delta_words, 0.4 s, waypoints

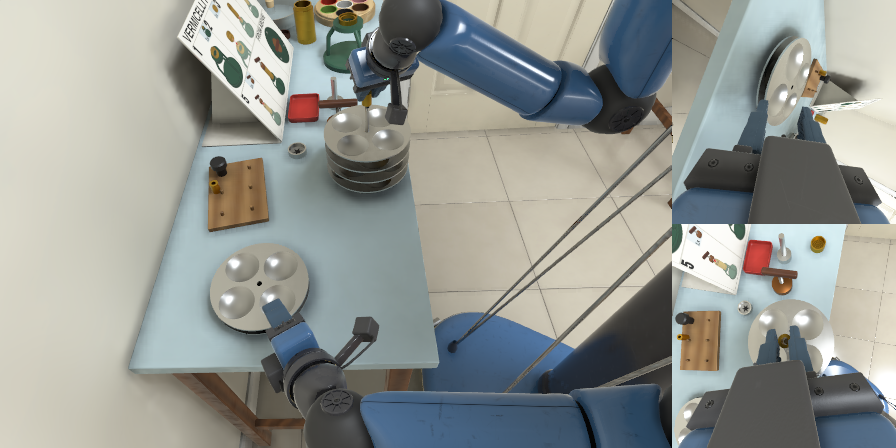R 28 415 618, -21 80 57, 94 1 34, 16. L -119 554 252, -43 50 75, -25 -87 43, 41. Base. Camera 1442, -5 79 61, 100 6 0

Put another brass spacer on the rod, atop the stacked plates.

R down 15 close 16 L left 2 down 16 away 4 B500500500
